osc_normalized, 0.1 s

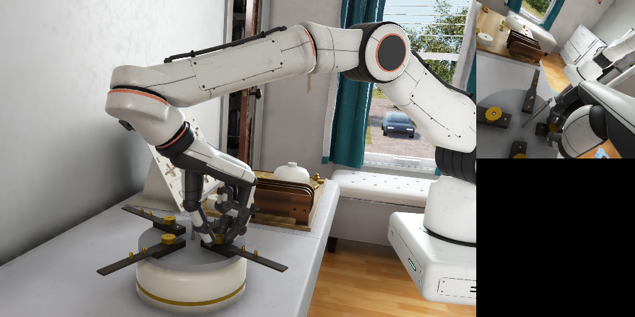R 573 225 126, -7 -3 -100, -78 -63 7, 12, tips 18 50 175, 35 83 177, 8 84 177, -14 61 80, -31 60 72. Base. Camera 479 927 432, 9 -97 -23, -99 -10 5

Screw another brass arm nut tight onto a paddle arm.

[0.000, 0.000, 0.000, 0.000, 0.000, 0.000, 1.00, -0.027, -0.122, 0.044, 0.016, 0.060, 0.022, 0.001, 0.057, 0.029, 0.000, 0.000, 0.000, 0.000, 0.000, 0.000, 0.000, 0.000, 0.000]
